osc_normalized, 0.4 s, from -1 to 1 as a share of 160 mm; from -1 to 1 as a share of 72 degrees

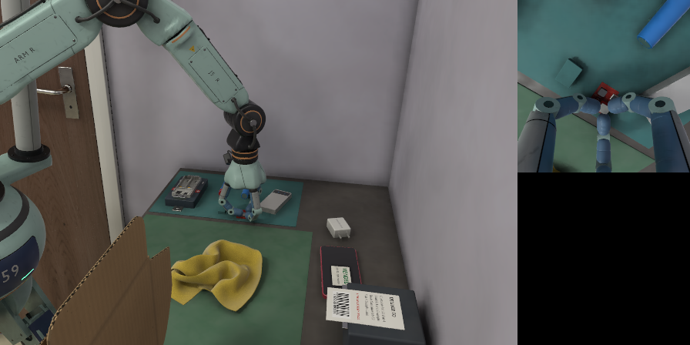R 371 395 3, 1 4 -100, 90 43 2, 12, tips 0 -14 133, 13 7 133, -12 7 133. Base. Camera 795 -449 556, -38 82 -42, 90 43 2

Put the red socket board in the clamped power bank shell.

[-0.015, -0.004, 0.158, 0.000, 0.000, 0.000, 1.00, 0.000, 0.003, -0.006, -0.009, -0.006, -0.005, 0.007, -0.006, -0.005, 0.000, 0.000, 0.000]
